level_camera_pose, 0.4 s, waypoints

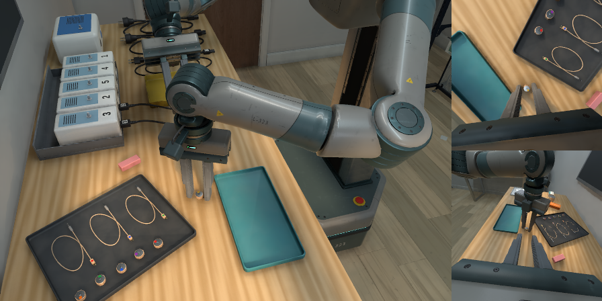R -96 475 655, 22 55 -81, -97 0 -26, 26. L -59 591 504, 0 100 0, -98 0 19, 28. Camera 605, 0 68 73, 100 0 0
R476619414522555419403500474026 L485648376500600500402500519028

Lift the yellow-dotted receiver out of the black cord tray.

L485642376499600500403499526028
